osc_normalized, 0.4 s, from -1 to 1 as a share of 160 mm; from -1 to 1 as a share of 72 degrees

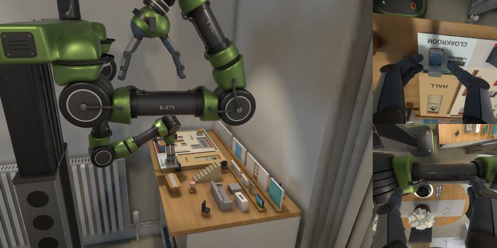R 243 -239 1493, 0 0 -100, 100 0 0, 126, tips 0 -75 146, 12 74 147, -12 74 147. L 380 358 920, 1 0 -100, 0 100 0, 47, tips 0 33 145, 12 -31 147, -12 -31 147. Base. Camera 168 -936 1636, 21 90 -37, 97 -22 1

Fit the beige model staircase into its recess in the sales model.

[0.000, 0.000, 0.000, 0.000, 0.000, 0.000, -1.00, 0.000, 0.000, 0.000, 0.000, 0.000, 0.000, 0.000, 0.000, 0.000, 0.178, -0.146, 0.203, 0.004, -0.009, 0.000, -0.14, 0.000, 0.020, 0.003, 0.000, -0.019, 0.000, 0.000, -0.019, 0.000, 0.000, 0.000, 0.000]
